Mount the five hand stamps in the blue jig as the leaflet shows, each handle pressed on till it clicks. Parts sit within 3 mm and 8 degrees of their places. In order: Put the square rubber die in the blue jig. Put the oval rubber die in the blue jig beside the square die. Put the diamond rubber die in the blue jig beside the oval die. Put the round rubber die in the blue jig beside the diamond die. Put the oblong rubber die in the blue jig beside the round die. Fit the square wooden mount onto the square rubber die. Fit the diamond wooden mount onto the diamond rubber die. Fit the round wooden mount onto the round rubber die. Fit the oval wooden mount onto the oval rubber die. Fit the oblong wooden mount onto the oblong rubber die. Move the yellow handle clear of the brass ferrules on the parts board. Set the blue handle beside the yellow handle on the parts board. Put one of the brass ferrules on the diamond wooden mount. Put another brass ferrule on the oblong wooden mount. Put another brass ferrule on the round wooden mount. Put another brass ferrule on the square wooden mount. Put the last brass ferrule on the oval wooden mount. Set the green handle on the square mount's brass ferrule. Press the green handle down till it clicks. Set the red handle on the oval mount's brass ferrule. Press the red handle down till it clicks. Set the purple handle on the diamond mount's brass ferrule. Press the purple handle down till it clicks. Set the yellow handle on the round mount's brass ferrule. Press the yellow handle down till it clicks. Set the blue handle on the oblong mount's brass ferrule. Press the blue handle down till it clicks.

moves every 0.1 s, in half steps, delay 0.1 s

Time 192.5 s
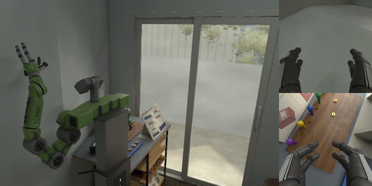C516 R470743772499587549600499503035t518474647i518526647m482526646r482474646e449708671 L342533571459432561517560578126t518574647i518426647m482426647r482574647e359651522

R422494592509464503500
R424506588509468503500
R429520582508474502500
R445528565507482503500
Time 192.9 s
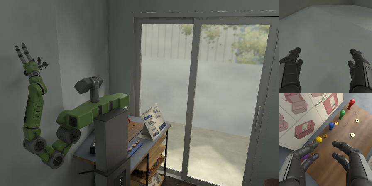C516 R453742792485585551596500528035t518474647i518526647m482526646r482474646e449706686 L342533571459432561517560578126t518574647i518426647m482426647r482574647e359651522

R463530546506490501500
R484520523
R496506505503498501500
hold
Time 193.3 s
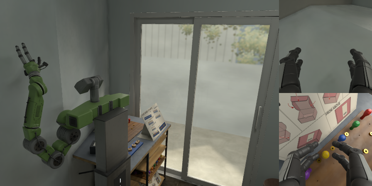C516 R444747802480583552593499536035t518474647i518526647m482526646r482474646e448706694 L342533572459432561517560578126t518574647i518426647m482426647r482574647e359651522

hold
hold
hold
R502516499
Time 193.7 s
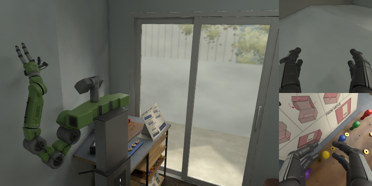C516 R444747802480583552593499537035t518474647i518526647m482526646r482474646e448706694 L342533571459432561517560578126t518574647i518426647m482426647r482574647e359651522

R502532499
R502540499498500501500
R502540499
R502538499
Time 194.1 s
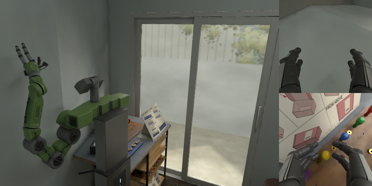C516 R444754802479583552593500537035t518474647i518526647m482526646r482474646e448708694 L342533571459432561517560578126t518574647i518426647m482426647r482574647e359651522

R501536497
R502520499
hold
hold
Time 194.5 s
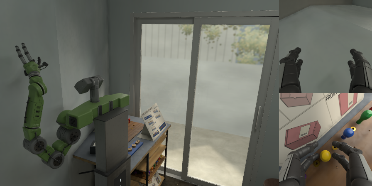C516 R444760802479583552593500537035t518474647i518526647m482526646r482474646e448710694 L342533571459432561517560578126t518574647i518426647m482426647r482574647e359651522

hold
hold
hold
R501498497
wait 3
Rt500503502i500498501m500498501r500502501
hold
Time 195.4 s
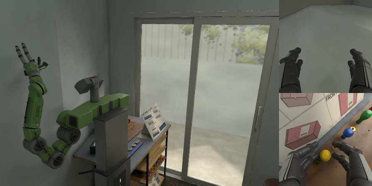C516 R444760802479583552593500537035t518474647i518526647m482526646r482474646e448710693 L342533571459432561517560578126t518574647i518426647m482426647r482574647e359651522

hold
Rt500505500i500498501m500498501r500502501
Rt500506500i500498501m500498501r500502501
Rt500506500i500498501m500498501r500502501
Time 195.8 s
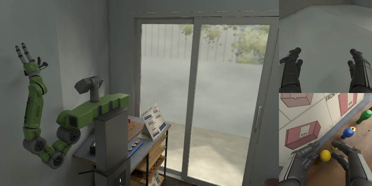C516 R444760802479583552593500537030t518478649i518524648m482524648r482476648e448710693 L342533571459432561517560578126t518574647i518426647m482426647r482574647e359651522

Rt500506500i500497501m500498501r500502501
Rt500507499i500497500m500497500r500503500
Rt500507498i500496500m500496500r500504500
Rt500506498i500495499m500496499r500504499
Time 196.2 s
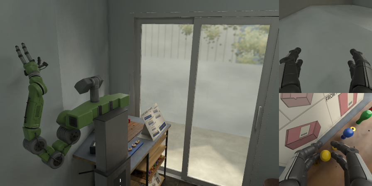C516 R444760802479583552593500537019t518486648i518521649m482522649r482478649e448710693 L342533571459432561517560578126t518574647i518426647m482426647r482574647e359651522

Rm500496499r500504499
Ri500496500m500496500r500504500
Ri500496499
Ri500496499m500496500r500504500
Ri500495499m500495499r500504499
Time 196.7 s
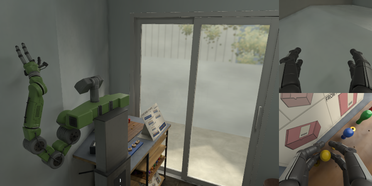C516 R444760802479583552593500537006t518492646i518514648m482516648r482484648e448710693 L342533571459432561517560578126t518574647i518426647m482426647r482574647e359651522

Rm500495499r500505499
Ri500496499m500495498r500505498
Ri500497499m500495498
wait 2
R502478499r500505499
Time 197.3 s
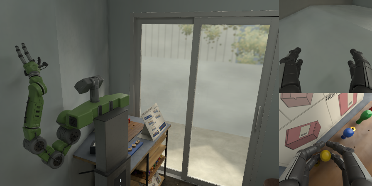C516 R444760802479583552593500537001t518492646i518509646m482514648r482486648e448710693 L342533571459432561517560578126t518574647i518426647m482426647r482574647e359651522

R505458497
R523450487
R545456478
R567480468
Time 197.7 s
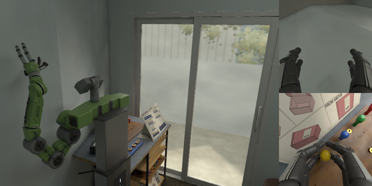C516 R446753801480583552593500537001t518492646i518509646m482514648r482485648e449708693 L342533572459432561517560578126t518574647i518426647m482426647r482574647e359651522

R585508461
R590526458
R587524462
R570520468
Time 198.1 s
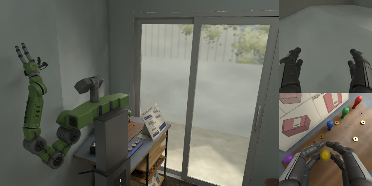C516 R462753794479583552593500537001t518492646i518509646m482514648r482486648e454709688 L342533571459432561517560578126t518574647i518426647m482426647r482574647e359651522

R551516476
R529508486
hold
hold
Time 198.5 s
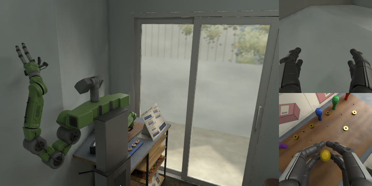C516 R473756789479583552593500537001t518492646i518509646m482514648r482486648e457710685 L342533571459432561517560578126t518574647i518426647m482426647r482574647e359651522

hold
hold
R500514500
R500524500
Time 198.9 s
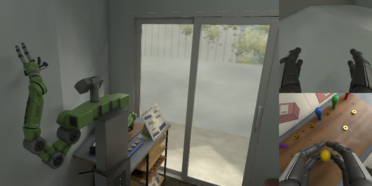C516 R473756788479583552593500537001t518492646i518509646m482514648r482486648e457710685 L342533571459432561517560578126t518574647i518426647m482426647r482574647e359651522

R499520498
hold
hold
hold
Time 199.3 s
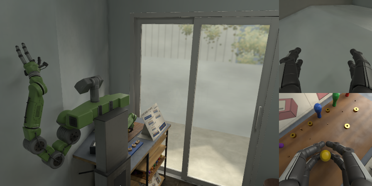C516 R473760789479583552593500537001t518492646i518509646m482514648r482486648e457711685 L342533571459432561517560578126t518574647i518426647m482426647r482574647e359651522

Rt500497499i500503500m500502500r500498500
hold
Rt500497499m500502500r500497500
Rt500495500i500503500m500503500
